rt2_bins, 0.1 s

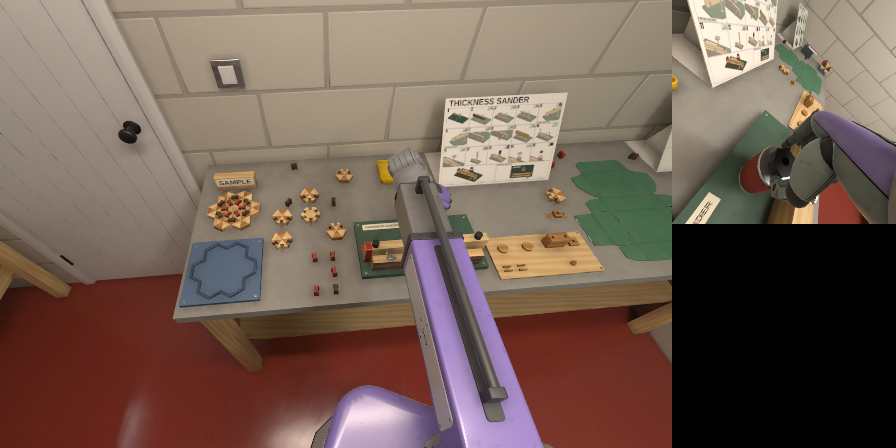R 665 132 125, -1 0 -100, 42 -91 0, 19, tips 10 20 121, 15 77 123, 7 32 72, -8 29 66, -18 31 58. Base. Camera 26 197 828, 57 20 -80, 33 -94 0

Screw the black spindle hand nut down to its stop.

0 128 128 129 129 127 169 189 128 128 128 128 127 129 128 127 127 128 128 128 128 129 130 128 128 128
